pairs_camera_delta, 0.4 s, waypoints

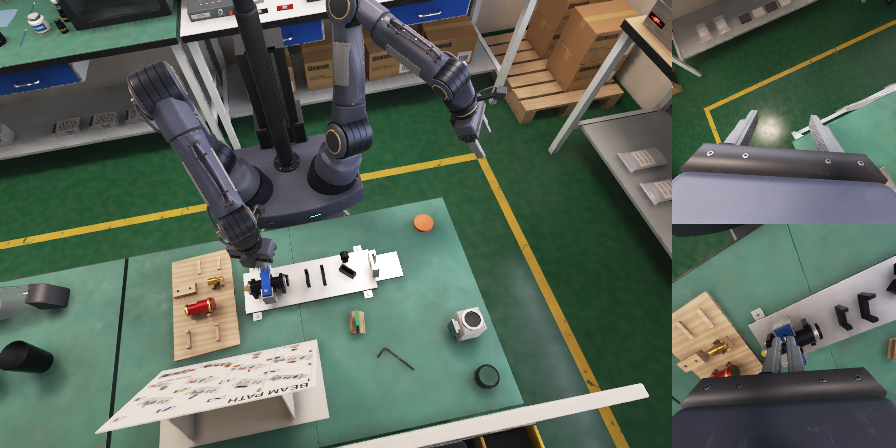R -204 109 1029, 6 49 87, 98 11 -13, 8. L 392 -220 1013, 58 50 64, -32 87 -38, 74. Base. Camera 1049, -6 -49 -87

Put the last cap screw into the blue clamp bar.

R: position x=+1 y=+2 z=+4 rotation rx=+0.0 ry=-0.3 rz=-0.4 grip=-8 | L: position x=+0 y=+0 z=+0 | base forward=+0 left=+0 turn_left=+0.0
